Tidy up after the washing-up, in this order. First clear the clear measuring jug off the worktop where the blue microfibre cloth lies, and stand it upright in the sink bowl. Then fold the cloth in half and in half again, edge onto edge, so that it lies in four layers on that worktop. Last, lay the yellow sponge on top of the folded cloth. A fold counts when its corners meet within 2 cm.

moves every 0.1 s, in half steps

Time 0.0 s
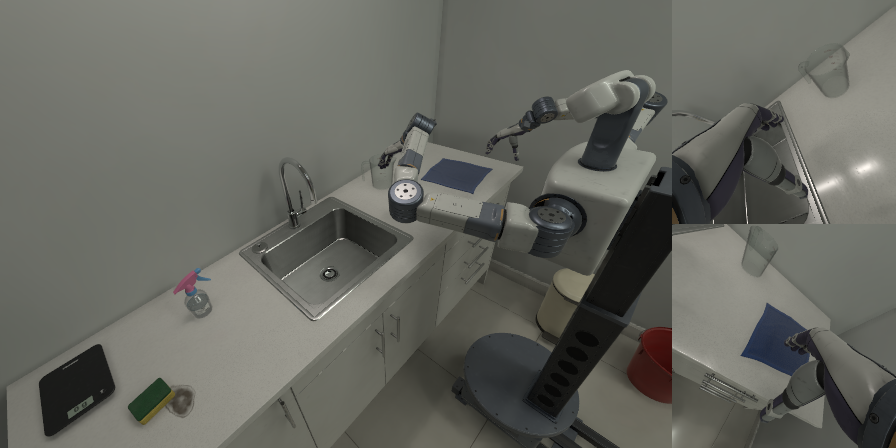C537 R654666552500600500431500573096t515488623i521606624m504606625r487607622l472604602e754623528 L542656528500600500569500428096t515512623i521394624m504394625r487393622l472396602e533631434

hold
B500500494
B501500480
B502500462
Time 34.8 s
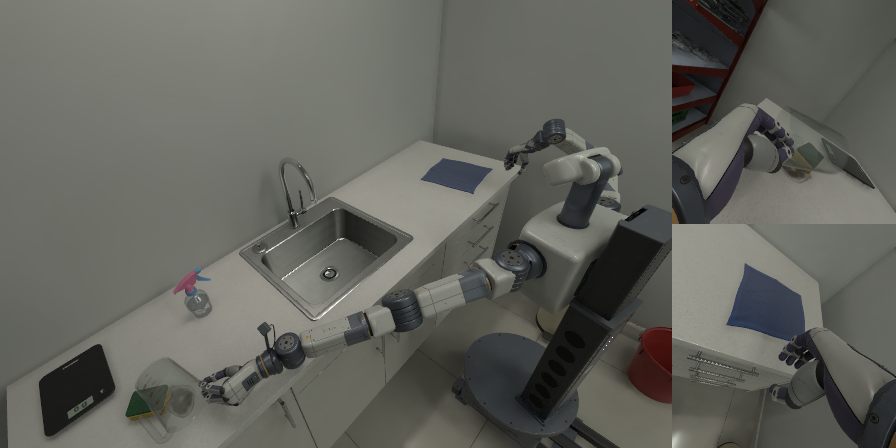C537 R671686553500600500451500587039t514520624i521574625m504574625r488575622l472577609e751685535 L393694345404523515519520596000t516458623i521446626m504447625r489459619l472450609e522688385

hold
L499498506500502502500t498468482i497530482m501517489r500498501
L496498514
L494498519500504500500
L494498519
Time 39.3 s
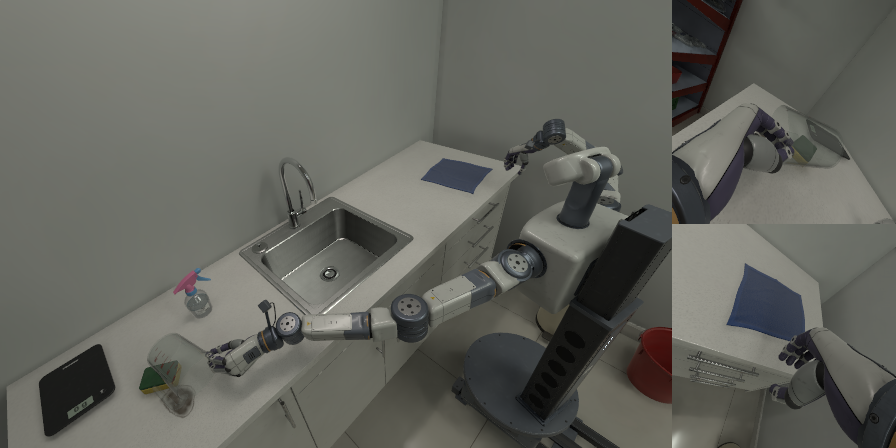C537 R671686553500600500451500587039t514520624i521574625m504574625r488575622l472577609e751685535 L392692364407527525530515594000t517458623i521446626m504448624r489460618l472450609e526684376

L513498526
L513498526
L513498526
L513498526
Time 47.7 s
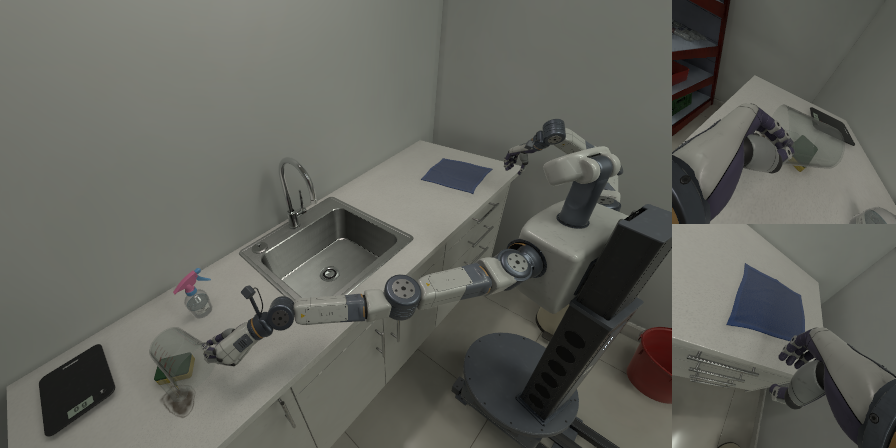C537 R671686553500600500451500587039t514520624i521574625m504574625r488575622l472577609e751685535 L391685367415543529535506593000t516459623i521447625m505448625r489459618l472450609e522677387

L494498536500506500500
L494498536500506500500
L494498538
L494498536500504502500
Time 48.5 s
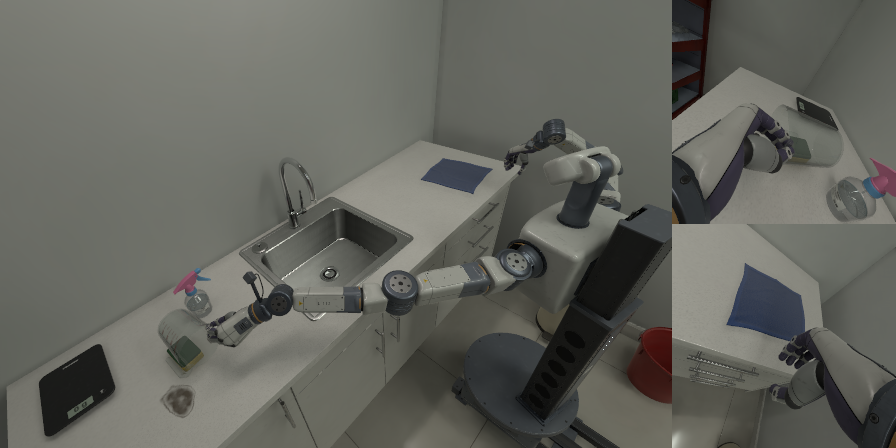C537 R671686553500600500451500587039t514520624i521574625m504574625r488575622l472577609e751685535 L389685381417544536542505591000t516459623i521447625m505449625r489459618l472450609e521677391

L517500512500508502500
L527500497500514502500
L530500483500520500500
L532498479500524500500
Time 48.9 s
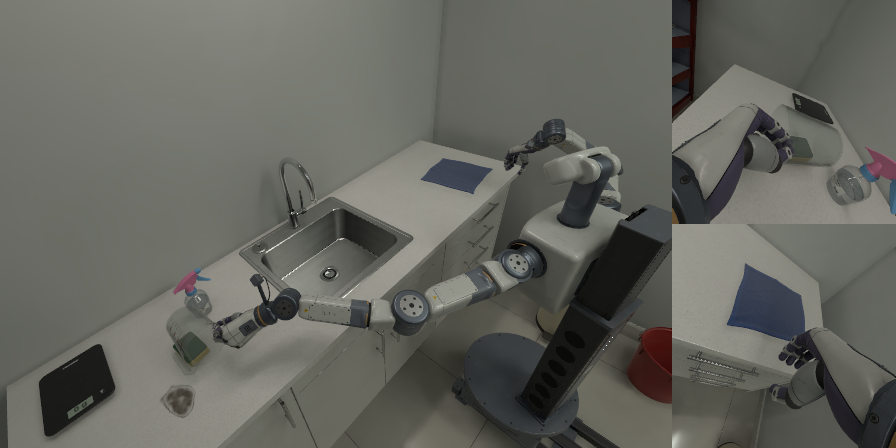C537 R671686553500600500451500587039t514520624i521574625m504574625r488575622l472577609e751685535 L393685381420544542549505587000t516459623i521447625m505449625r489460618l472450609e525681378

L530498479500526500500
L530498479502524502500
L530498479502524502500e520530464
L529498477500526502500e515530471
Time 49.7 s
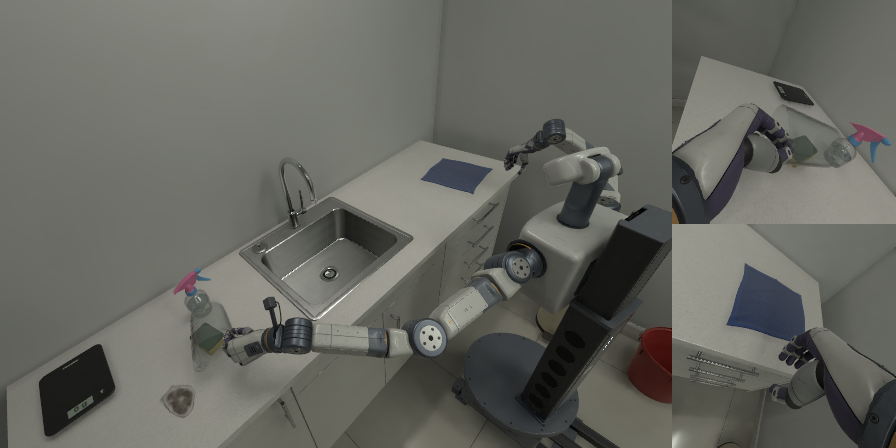C537 R671686553500600500451500587039t514520624i521574625m504574625r488575622l472577609e751685535 L406685374440544567576505565000t516459623i521447625m505449625r489460618l472450609e532691364

L542500503500514500500
L547500515
L552500524
L555498528e538542464
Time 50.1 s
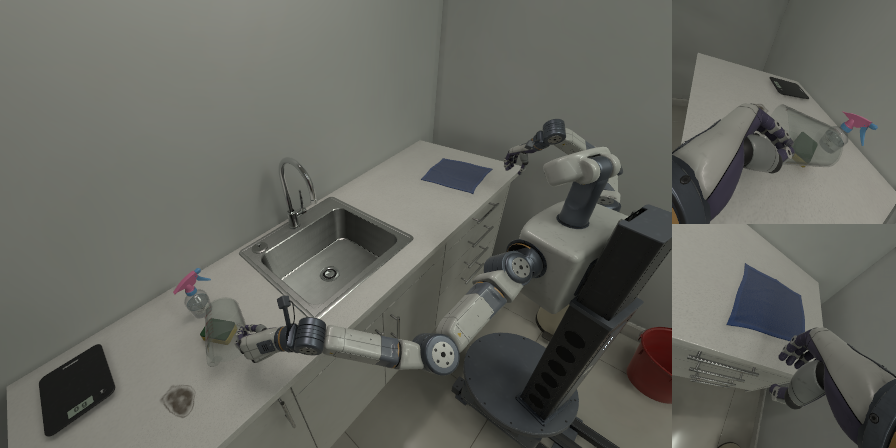C537 R671686553500600500451500587039t514520624i521574625m504574625r488575622l472577609e751685535 L415685377443544569579505562000t516459623i521447625m505449625r489460618l472450609e538697357

L555498528e533540471
L553498526
L553500526
L553498526
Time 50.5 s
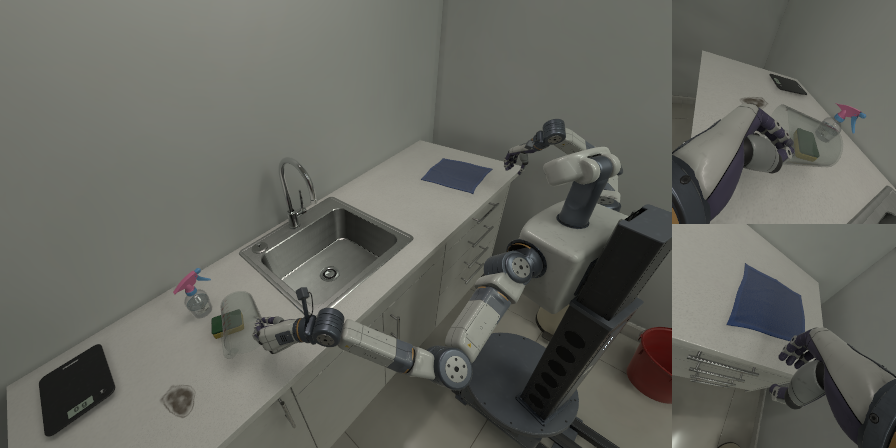C537 R671686553500600500451500587039t514520624i521574625m504574625r488575622l472577609e751685535 L426685382443544569578505562000t517459623i521447625m505449625r489460618l472450609e545704352

L553498526
L553500528
L553500528
L553500526e526522487
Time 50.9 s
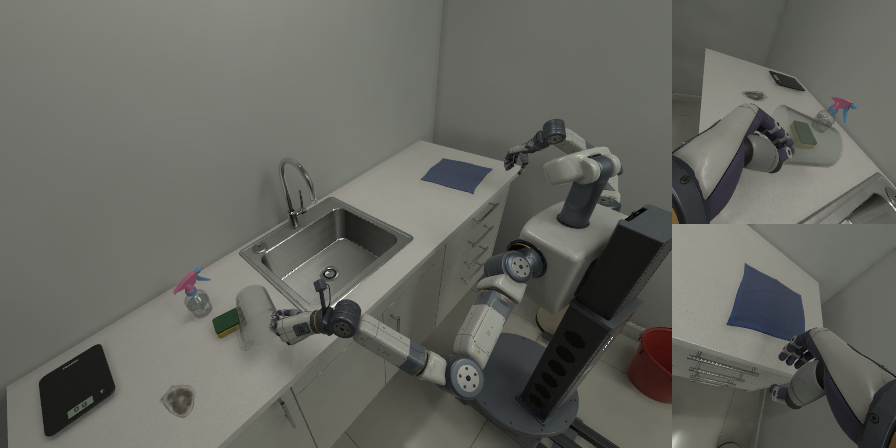C537 R671686553500600500451500587039t514520624i521574625m504574625r488575622l472577609e751685535 L436685387443544569578505562000t517459623i521447625m505449625r489460618l472450609e551709348

L552498524e523524490
L548500523
L534498518
L517498510
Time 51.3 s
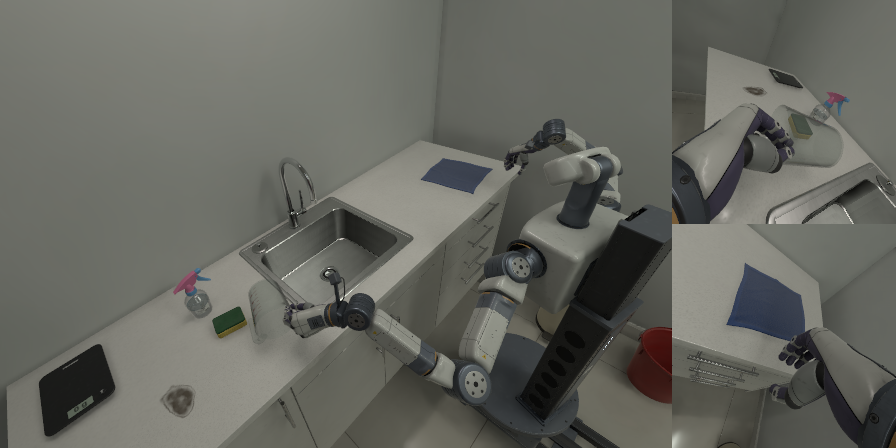C537 R671686553500600500451500587039t514520624i521574625m504574625r488575622l472577609e751685535 L444685391443544569578505562000t517459623i521447625m505449625r489460618l472450609e556712346

hold
L500500500
hold
L498498496
L488496479502504500500
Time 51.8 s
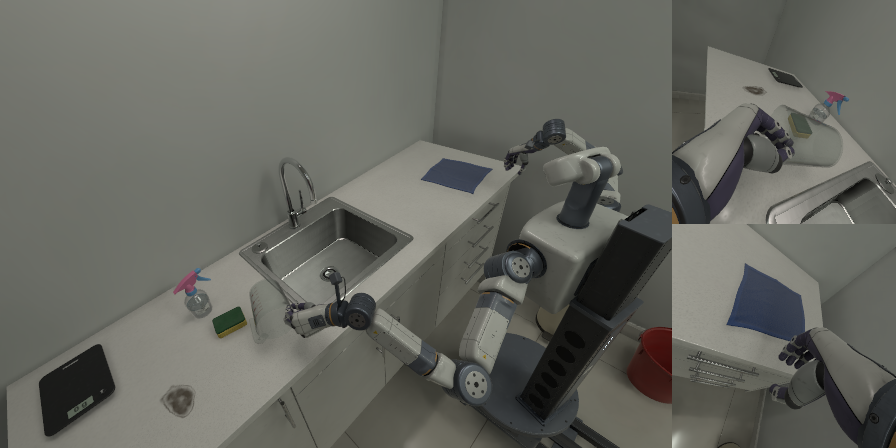C537 R671686553500600500451500587039t514520624i521574625m504574625r488575622l472577609e751685535 L445685391443544569579505561000t517459623i521447625m505449625r489460618l472450609e556712346

L477494457504506498500
L470492442506506497500
L467490438506506497500
L464490442506506497500e476486513
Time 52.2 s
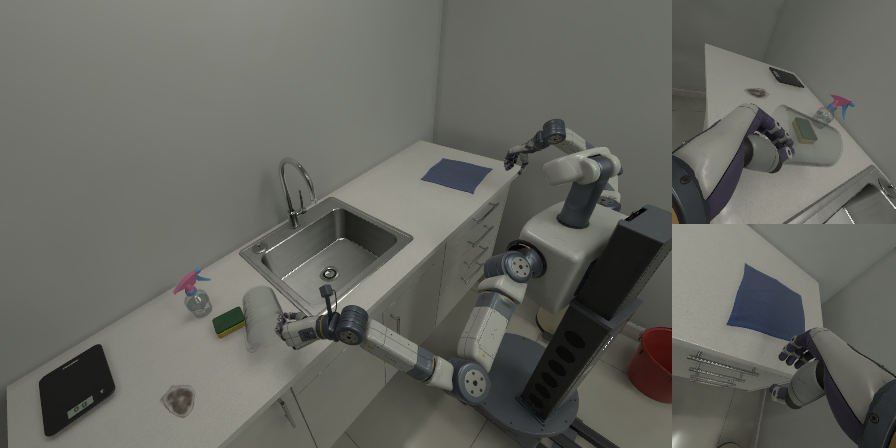C537 R671686553500600500451500587039t514520624i521574625m504574625r488575622l472577609e751685535 L440684382447543573581501558000t517459623i521447625m505449625r489460618l472450609e554710346

L460492445506506497500
L457496451504506496500
L455496455502506496500
L453496467500506498500
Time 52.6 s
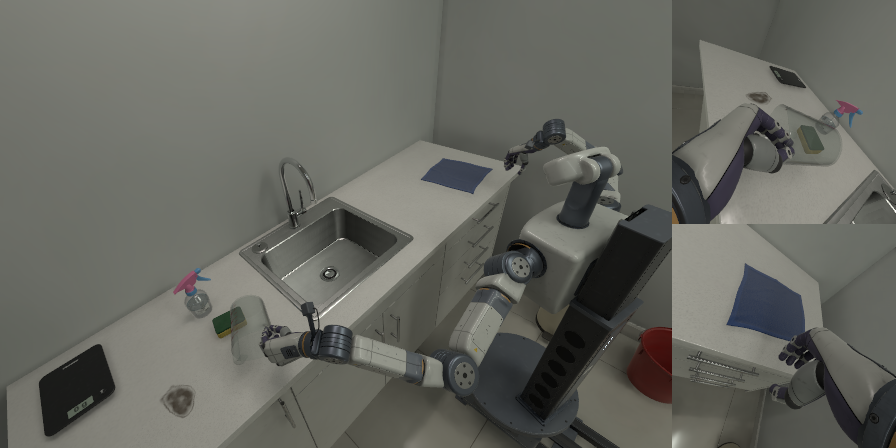C537 R671686553500600500451500587039t514520624i521574625m504574625r488575622l472577609e751685535 L431683372452542577584497554000t517459623i521447625m505449625r489460618l472450609e547705350

L452496483500504498500
L455498505
L461498524502500500500
L466500534
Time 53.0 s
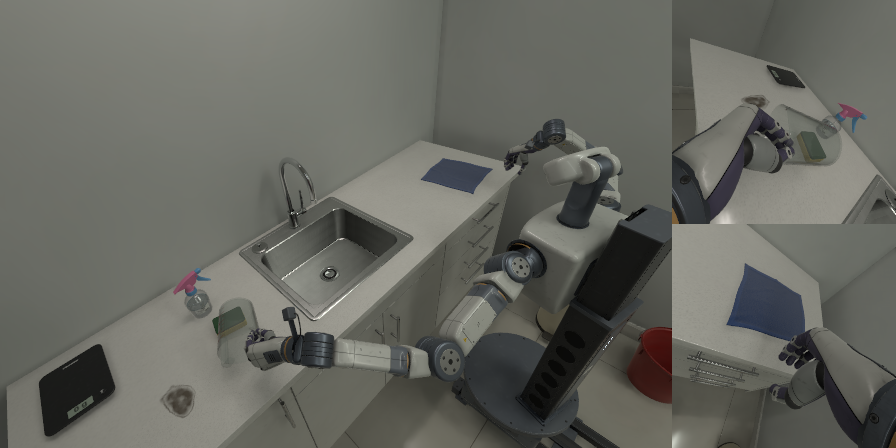C537 R671686553500600500451500587039t514520624i521574625m504574625r488575622l472577609e751685535 L422683371454543578585496552000t517459623i521447625m505449625r489460618l472450609e540698356

L470498537
L470498539
L470498539
L470500537
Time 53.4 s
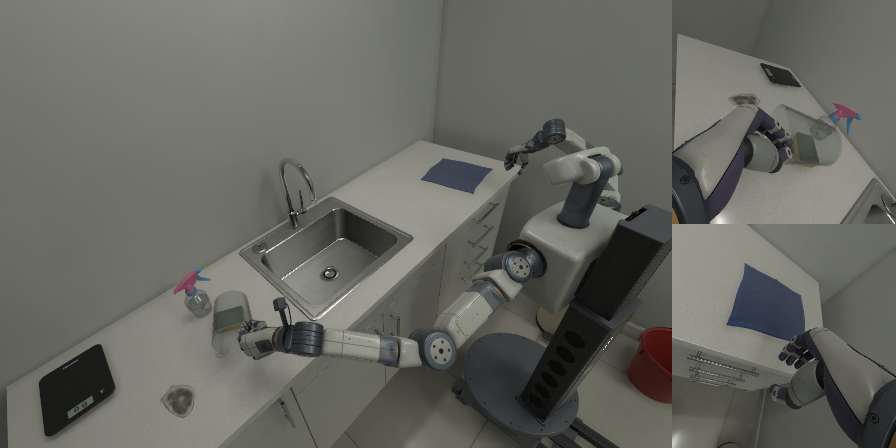C537 R671686553500600500451500587039t514520624i521574625m504574625r488575622l472577609e751685535 L416683379454542578585495552000t517459623i521447625m505449625r489460618l472450609e536694360

L470498537
L470498537
L472498539
L477500542
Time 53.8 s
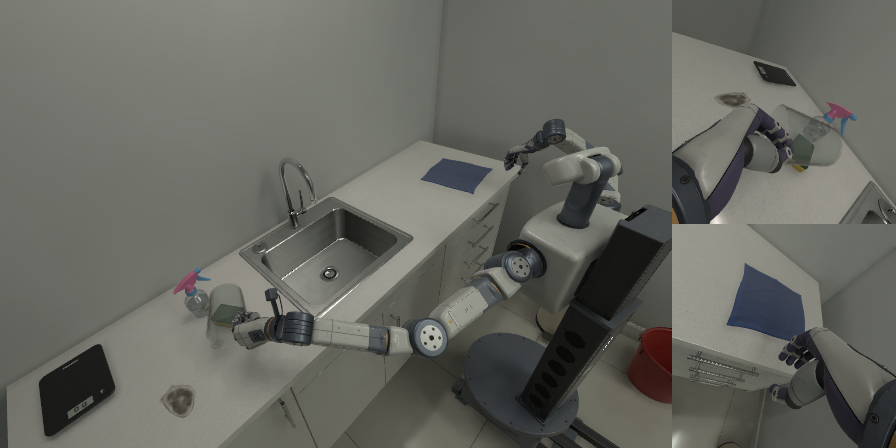C537 R671686553500600500451500587039t514520624i521574625m504574625r488575622l472577609e751685535 L411683385454542578585495552000t517459623i521447625m505449625r489460618l472450609e532689365

L485500545
L495498548
L507498547
L519498542
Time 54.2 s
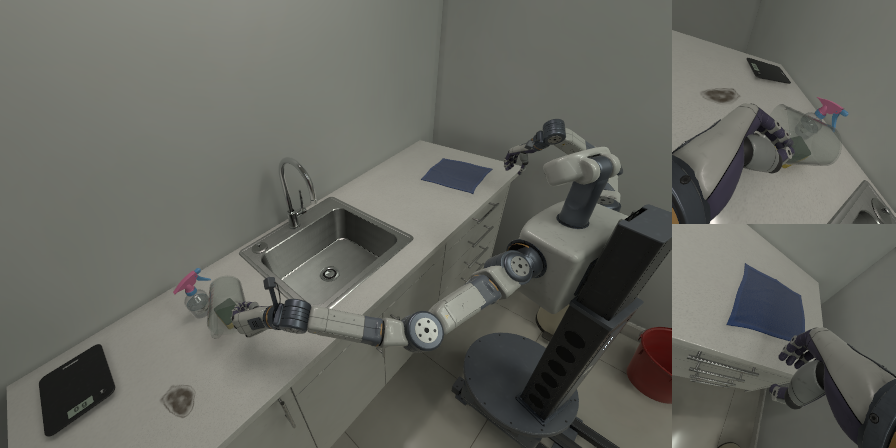C537 R671686553500600500451500587039t514520624i521574625m504574625r488575622l472577609e751685535 L409683396454542578585496552000t517459623i521447625m505449624r489460618l472450609e531688366

L528498535
L532498522500504502500
L531498507500508500500e514524483
L525500489500516500500
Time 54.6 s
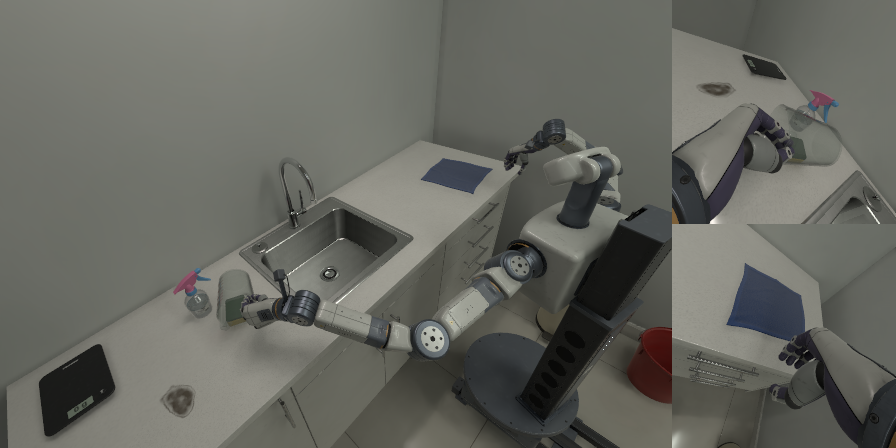C537 R671686553500600500451500587039t514520624i521574625m504574625r488575622l472577609e751685535 L414683401456543579586496551000t517459623i521447625m505449624r489460618l472450609e534691362

L519500478500522500500
L513500469500526500500
L512498467502526500500
L509496469502526502500
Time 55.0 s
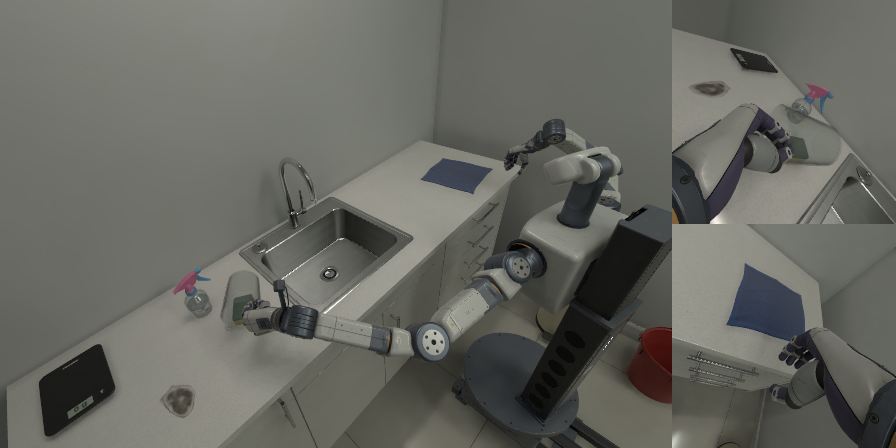C537 R671686553500600500451500587039t514520624i521574625m504574625r488575622l472577609e751685535 L418683396469543585593495536000t517459623i521447625m505449624r489460618l472450609e533692363

L509498471500526502500
L515498475500522502500
L522498480500518502500
L534498488500510500500
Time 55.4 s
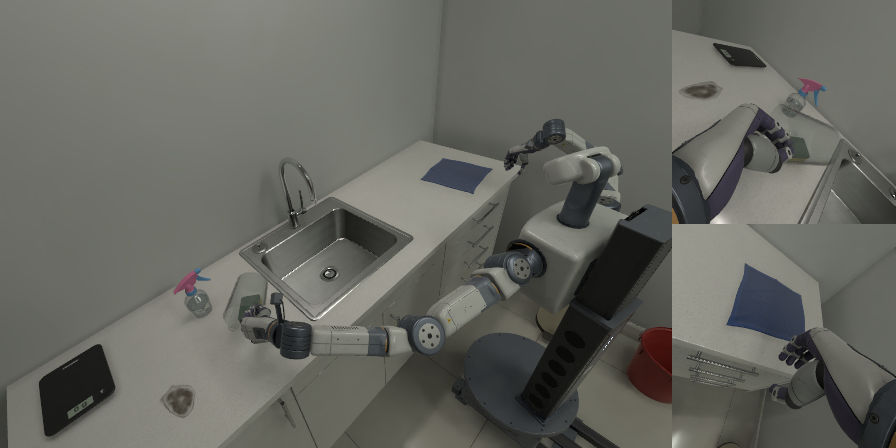C537 R671686553500600500451500587039t514520624i521574625m504574625r488575622l472577609e751685535 L421683391482543589598496522000t517459623i521447625m505449624r489460618l472450609e531689366

L543500491
L551500494
L551500496
L549498497
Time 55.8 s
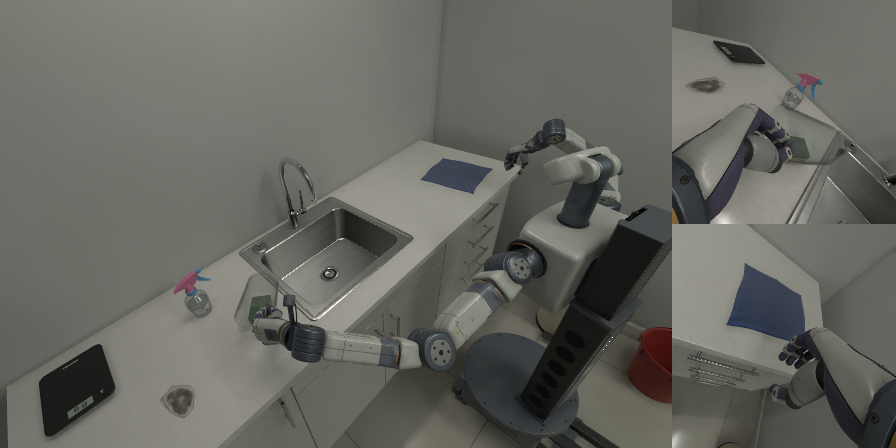C537 R671686553500600500451500587039t514520624i521574625m504574625r488575622l472577609e751685535 L430683389483543589598496520000t517459623i521447625m505449624r489460618l472450609e537697359

L542498499
L526498499
hold
hold
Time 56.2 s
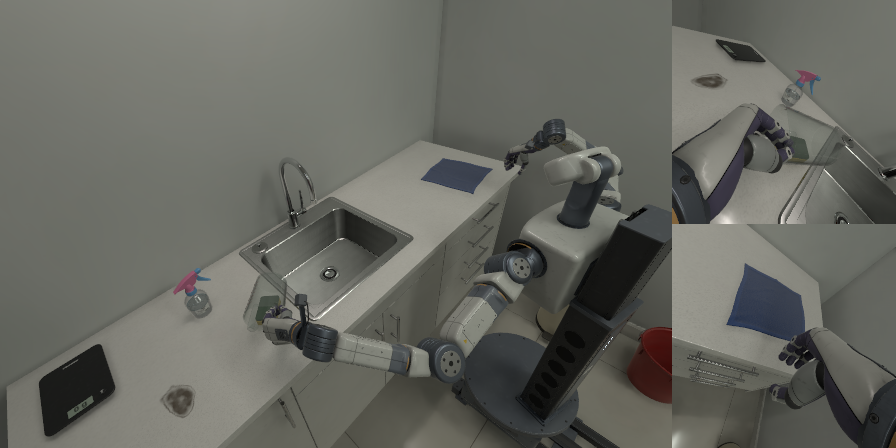C537 R671686553500600500451500587039t514520624i521574625m504574625r488575622l472577609e751685535 L436683389483543589598496520000t517459623i521447625m505449624r489460618l472450609e541701355

hold
hold
L502498500
R500492500 L502492500
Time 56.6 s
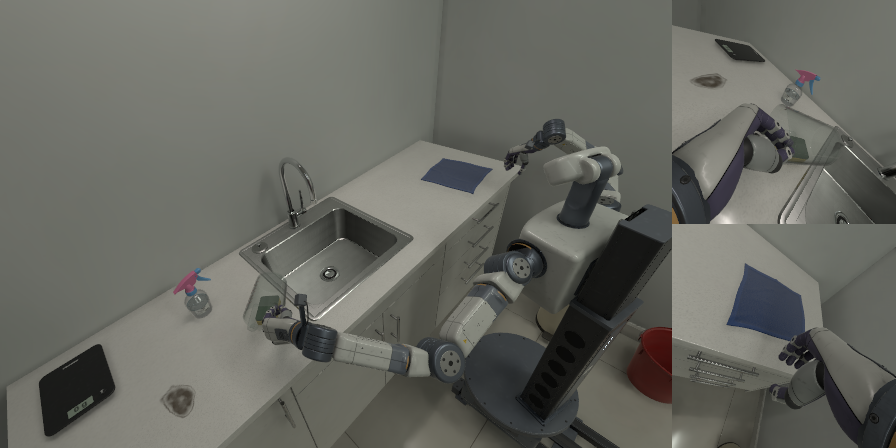C537 R671686553500600500451500587039t514520624i521574625m504574625r488575622l472577609e751685535 L436683389484543589598496520000t517459623i521447625m505449624r489460618l472450609e541701355

R500480500e500482500 L500480500e498486504
R500466500e502466498 L500466500e498470504
R502454500e502452498 L500452500e500456502
R502446500e496452504 L502444498e498450500
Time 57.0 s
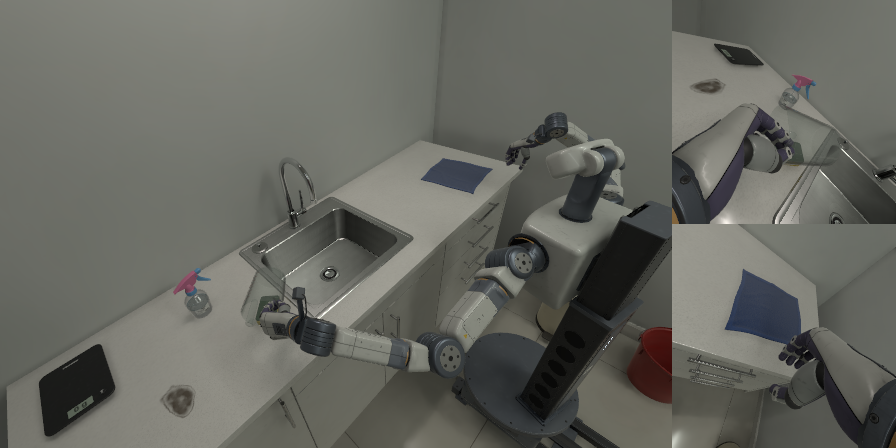C537 R671680553500600500451500587039t514520624i521574625m504574625r488575622l472577609e751680535 L436677389484543589598496520000t517459623i521447625m505449624r489460618l472450609e541696356

R500446500e494454503 L500444498e498452502
R500452500e496456504 L500452500e498456502
R500458500e500456500 L500458500e500458500
R500456500e500454500 L502454500e500456500
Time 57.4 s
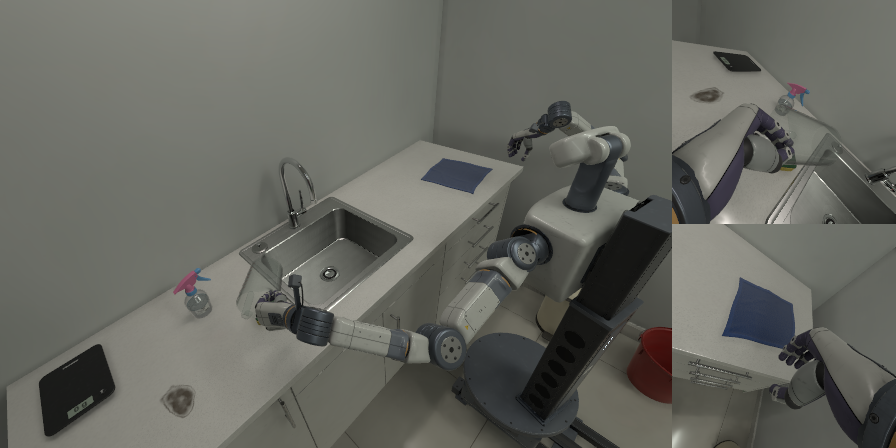C537 R671669553500600500451500587039t514520624i521574625m504574625r488575622l472577609e750671536 L436666389484543589598496520000t517459623i521447625m505449624r489460618l472450609e540686356

R502456500e502454498 L502454498e502454498
R502452500e502452498 L500452500m500513492r499499501e502452498
R502454500e502452500 L500454500e500454500
R500450500e500452500 L500450500r499498501e500454500
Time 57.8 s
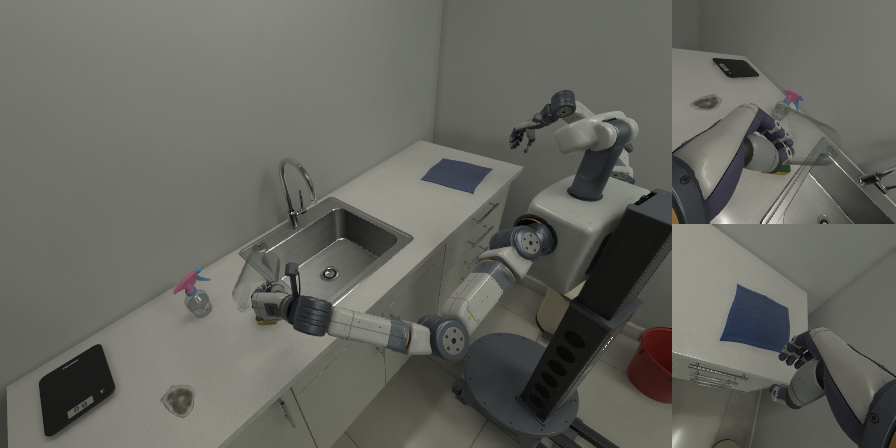C537 R671659553500600500451500587039t514520624i521574625m504574625r488575622l472577609e750661536 L436656389484543589598496520000t516459623i521447625m504449624r489461618l472450609e540677356

R500456500e500456500 L500454500e500458500
R500462500e500460500 L500460500r499496502e500462500
R500464500e500464500 L502462500e502464500
R500464500e504460496 L502464500e504462498
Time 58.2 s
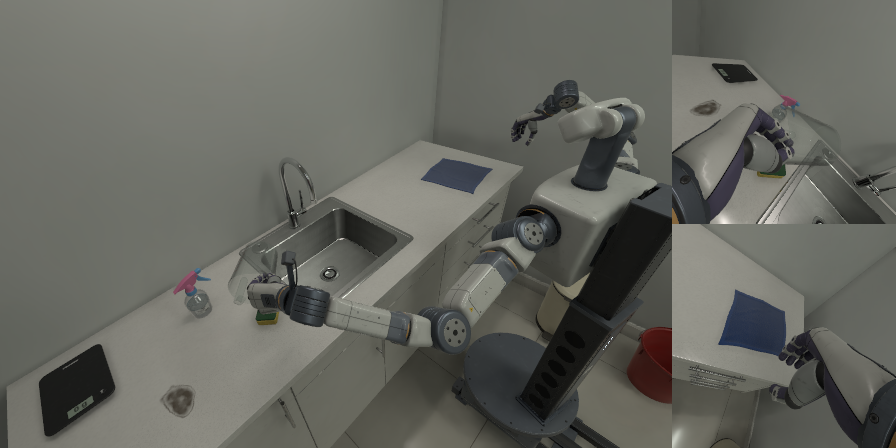C537 R671651553500600500451500587039t514520624i521574625m504574625r488575622l472577609e750653536 L436648389484543589598496520000t516459623i521447625m504449624r489460618l472450609e540669356

R500472500e507464495 L500472500e504466496
L500486498
hold
hold
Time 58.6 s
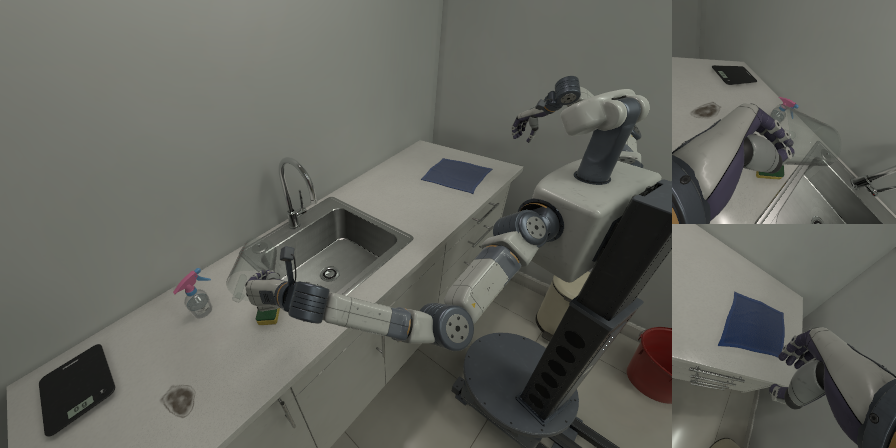C537 R671649553500600500451500587039t514520624i521574625m504574625r488575622l472577609e751648535 L436646389484543589598495520000t516459623i521447625m504449624r489460618l472450609e541664355

hold
hold
hold
L508498515494500501500
L517500530484500502500
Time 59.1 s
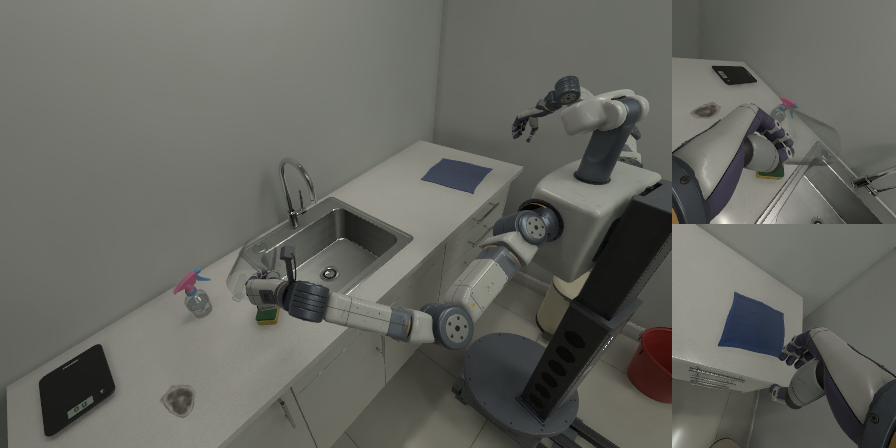C537 R671649553500600500451500587039t514520624i521574625m504574625r488575622l472577609e751648535 L436646390484544588598496520000t516459623i521447625m504449624r489460618l472450609e541664355

L525502547476502501500
L530502556470502501500
L532502560468502500500
L532502558468500500500
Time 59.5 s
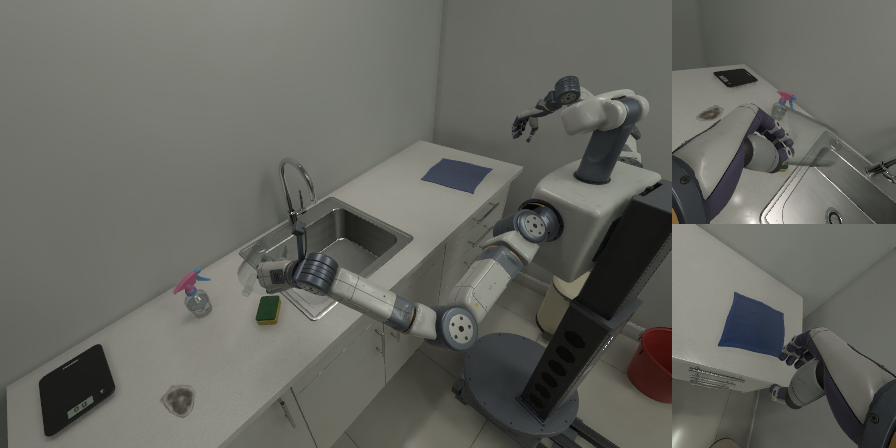C537 R671649553500600500451500587039t514520624i521574625m504574625r488575622l472577609e751648535 L442647400484560578598500520000t516459623i521447625m504449624r489460618l472450609e543663353

L532502558468500500500
L532502560468502502500
L530504558468502502500
L530504558466502500500
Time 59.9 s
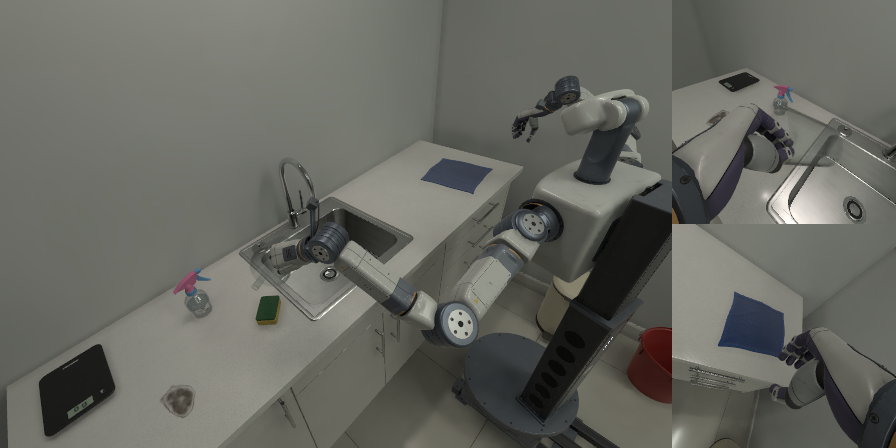C537 R671649553500600500451500587039t514520624i521574625m504574625r488575622l472577609e751648535 L447649409484574565598505519000t516459623i521447625m504449624r489460618l472450609e542660353

L530504556466500500500
L528504555468502500500
L528506553468502500500
L526508553468502500500
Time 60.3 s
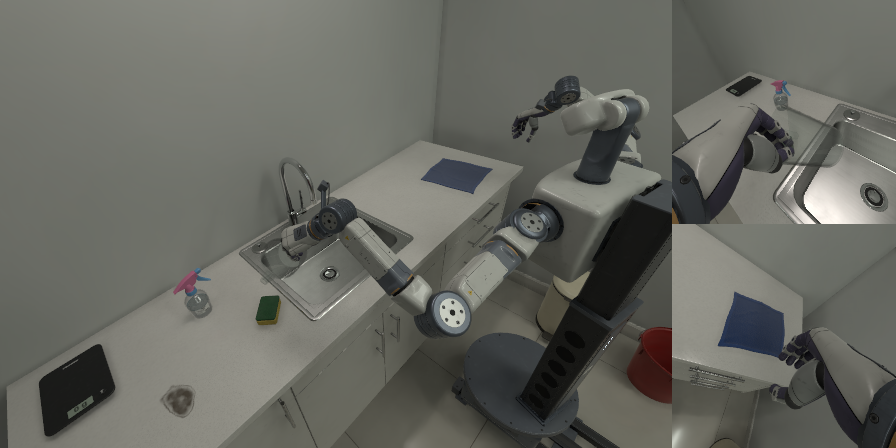C537 R671649553500600500451500587039t514520624i521574625m504574625r488575622l472577609e751648535 L453650419484587546598509517000t516459623i521447625m504449624r489459618l472450609e538655356

L526508553466500500500
L526508553468500500500
L528510553468502502500
L530512558468504502500r500499501
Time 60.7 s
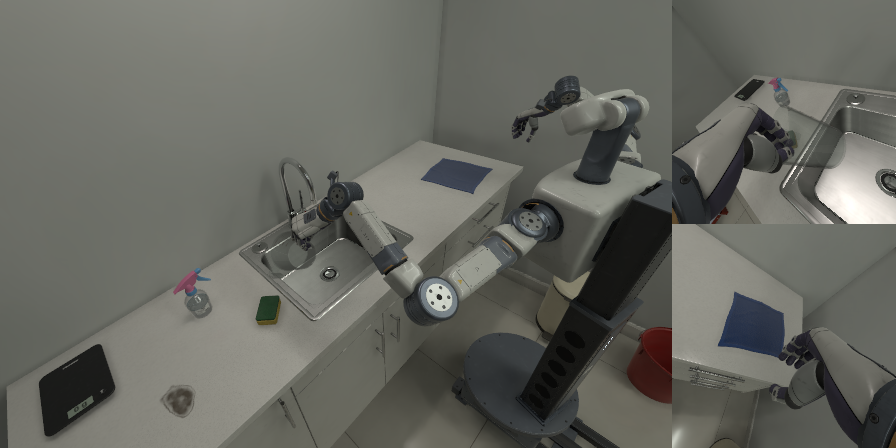C537 R671649553500600500451500587039t514520624i521574625m504574625r488575622l472577609e751648535 L458653430484596523598513513000t516459623i521447625m504448625r489458619l472450609e533650363

L537518570466506502500
L541524581467506504500
L545528585467506506500
L541530581467508506500
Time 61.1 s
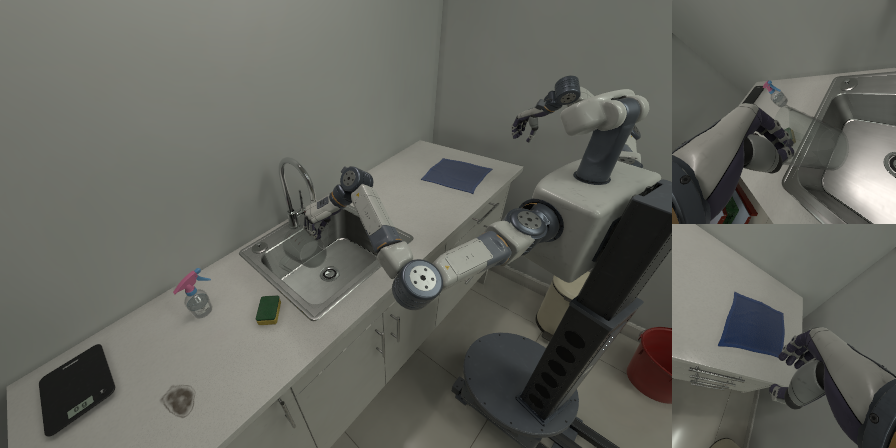C537 R671649553500600500451500587039t514520624i521574625m504574625r488575622l472577609e751648535 L466658444482598501598518506000t516459623i521447625m504448625r489458619l472450609e527646373

L538532575467508504500e475478564
L537536568467508504500r500500499e477478566
L535534564469508505500t498467481i498528483m501514492r500499500e479482566
L534538560469508505500e480490568
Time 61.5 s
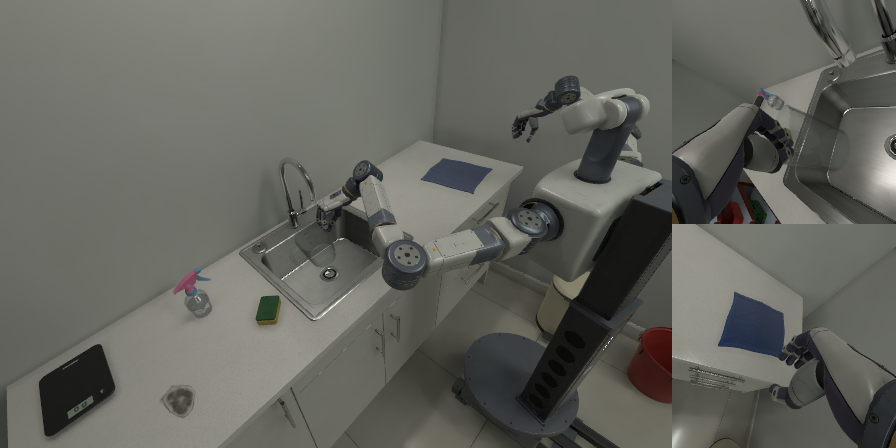C537 R671649553500600500451500587039t514520624i521574625m504574625r488575622l472577609e751648535 L473665457478595480598522496000t516459623i521447625m505448625r489458619l472450609e522643386

L528544555469508507500e485488567
L525552549469508505500e487494563
L520562538479504504500t498467482i497527484e491506547
L517576532490502501500e494510540
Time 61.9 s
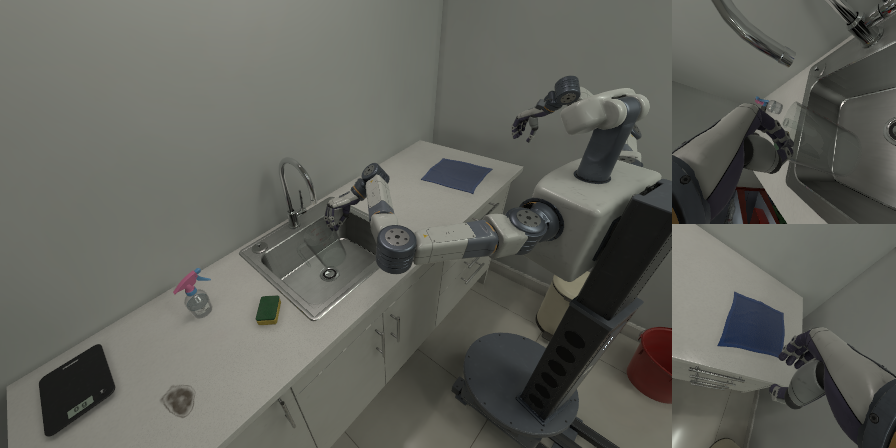C537 R671649553500600500451500587039t514520624i521574625m504574625r488575622l472577609e751648535 L478674467474589463596523487000t515459623i521448625m507445626r489457619l472450609e519642398

L510590519t499468482i497526485m498517490r500501500
L505594509
L502596502500500500500t501468483i497524486m499519489
L502594502
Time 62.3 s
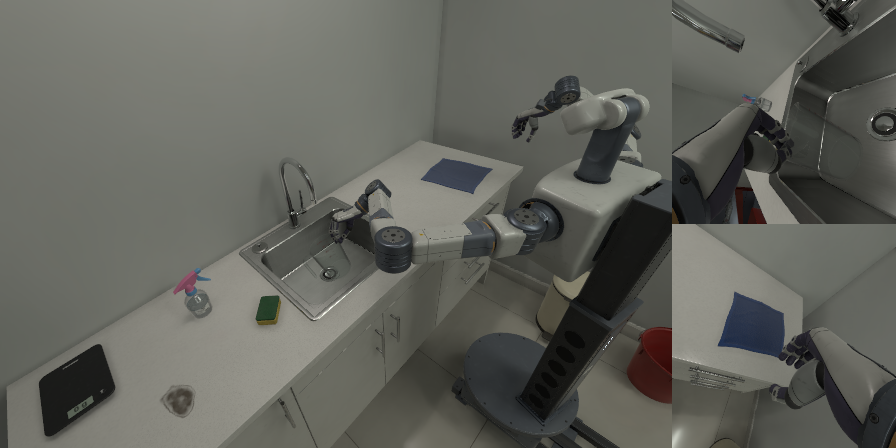C537 R671649553500600500451500587039t514520624i521574625m504574625r488575622l472577609e751648535 L479693469474589462596523487000t513459623i521448625m504444627r489458619l472450609e519646401

L502592500
L500588500
L500566500
L500544500
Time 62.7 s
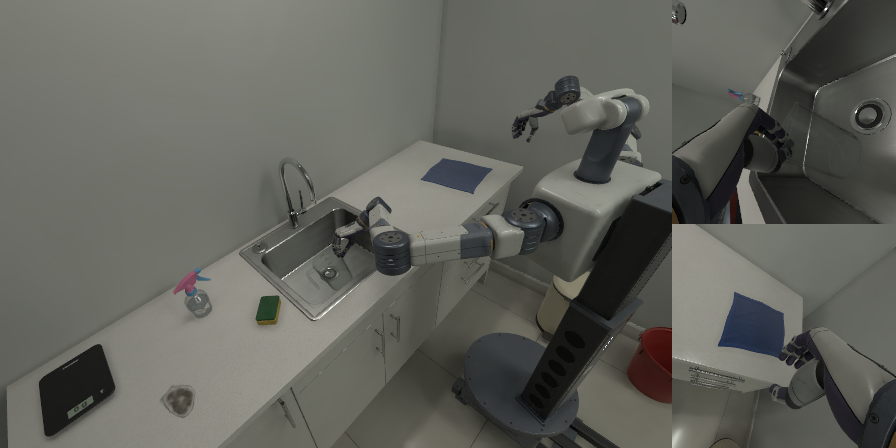C537 R671649553500600500451500587039t514520624i521574625m504574625r488575622l472577609e751648535 L480710470474589462596523487000t513459623i521448625m504445627r489458619l472450609e519651404

L500518500t503468482m502520488r500499500
hold
hold
hold
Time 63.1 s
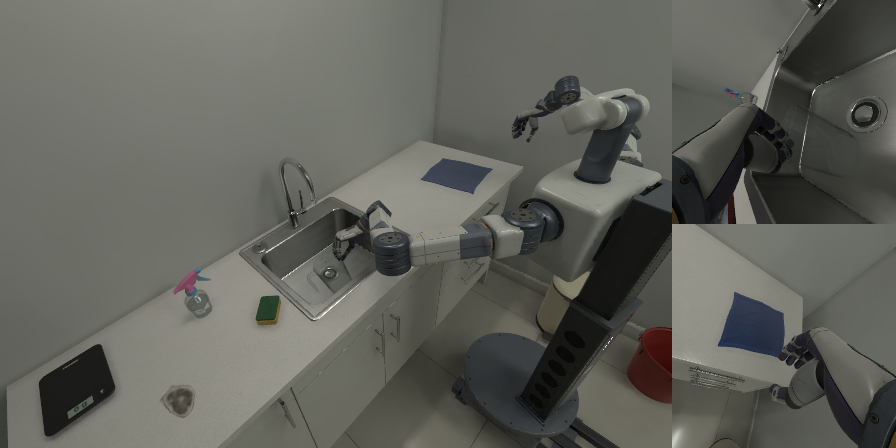C537 R671649553500600500451500587039t514520624i521574625m504574625r488575622l472577609e751648535 L479712469474589462596523487000t513459623i521448625m502445626r489457619l472450609e519652404

Lt504468482i497525485
L490502497500498502500e499496506
L475506493500496502500e499494506
L459508489500492500500
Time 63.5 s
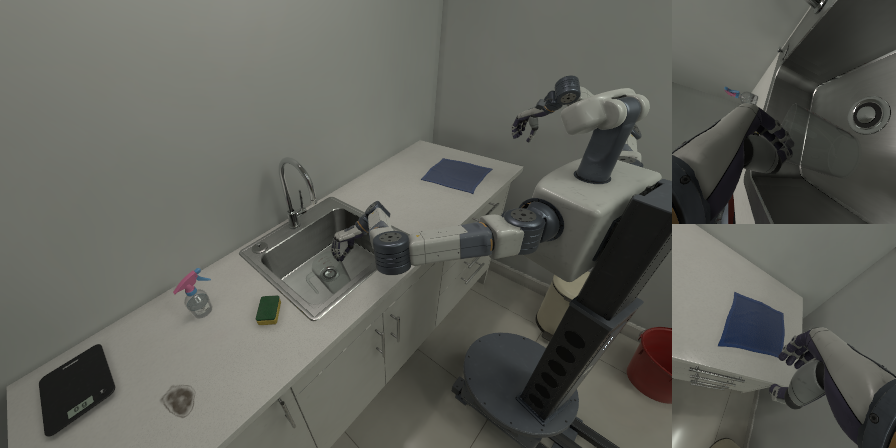C537 R671649553500600500451500587039t514520624i521574625m504574625r488575622l472577609e751648535 L477713469474589462596524488000t513459623i522448625m503445626r489457619l472450609e519651404

L453510487500490500500
L459512489500492502500
L475514493499492506500t505467483i497525486m503520488
L494516499497494510500
